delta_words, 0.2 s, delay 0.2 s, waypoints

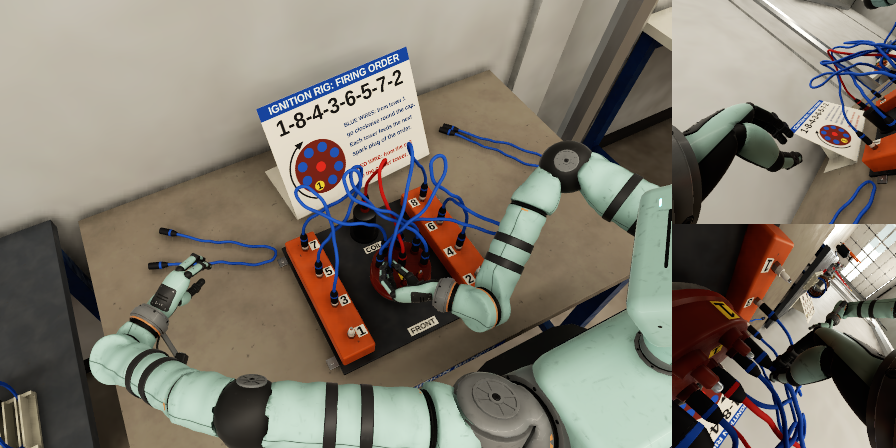R 83 881 494, -43 14 89, -89 8 -45, 0, tips 12 31 106, 19 44 106, 6 44 106. L -274 812 445, 30 66 69, -30 75 -59, 22, tips 13 -22 105, 20 -57 105, 5 -57 105. Base. Camera 1052, -2 83 56, 100 3 0

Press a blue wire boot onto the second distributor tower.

R right 1 down 4 away 1 tipaway 0 open 26t501488498i501517499m500514499 L left 1 away 1 tipright 1 open 1t500500500i500500500m500500500 B500500500
